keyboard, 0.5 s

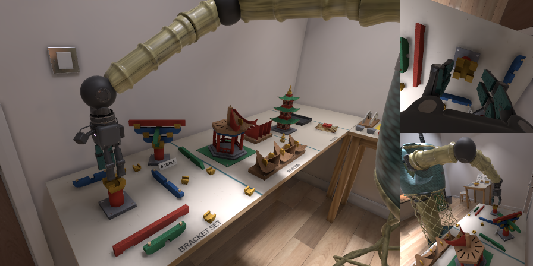R -261 359 570, 0 100 0, -67 0 74, 62. Camera 502, 1 38 92, 100 -3 0

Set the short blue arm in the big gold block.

> a72 r1 w62 x17
